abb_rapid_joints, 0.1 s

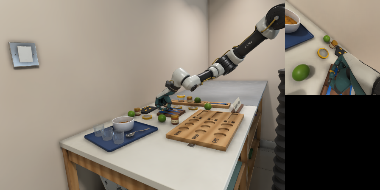R joints -11 53 93 15 -72 83, 355 -605 33, 0 -1 -100, 33 -94 1, 0, tips 18 35 106, 19 55 108, 6 45 64, -10 41 58, -22 41 52. Torso joints 392. Base. Camera 971 153 316, -53 -83 -18, -83 55 -7
MoveAbsJ [-11.3,53.2,93.2,14.5,-71.8,83.1], vmax, fine, tool0;
g_MoveTo 0.0;
Set_thumb [18.0,35.4,106.3];
Set_index [18.7,55.0,107.8];
Set_middle [6.4,44.6,64.5];
Set_ring [-10.3,41.4,57.8];
Set_little [-21.6,40.9,52.1];
Set_torso [392.2];
Set_base [0.0,0.0,0.0];

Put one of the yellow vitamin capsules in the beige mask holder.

MoveAbsJ [-13.4,48.1,102.7,9.0,-79.6,85.5], vmax, fine, tool0;
Set_thumb [18.5,39.3,104.6];
Set_index [19.2,51.0,105.2];
Set_middle [6.3,44.7,64.4];
Set_ring [-10.5,41.6,57.6];
Set_little [-21.3,40.9,52.0];
